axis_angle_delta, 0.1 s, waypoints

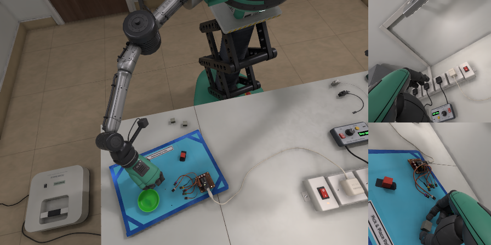R 505 -614 30, 0 -1 -100, 87 49 0, 12, tips 15 27 124, 15 65 125, 6 43 74, -10 40 66, -22 39 60. L 562 -18 343, 0 0 -100, -100 0 0, 96, tips 15 12 123, 21 -106 124, 4 -106 125, -13 -107 122, -28 -104 102. Base. Camera 665 -532 687, -42 12 -90, 37 93 -5

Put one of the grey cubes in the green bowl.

right position: -0.1 0.0 -0.9; rotation: -0.14 0.80 -0.59 0.2; gripper: 1.2; thumb: 0.1 0.2 0.0; index: 0.0 0.1 0.0; middle: 0.0 0.0 -0.1; little: 0.0 0.0 0.0
left position: 0.2 -0.2 0.0; rotation: 0.85 0.52 0.05 0.1
base: 0.0 0.0 0.0
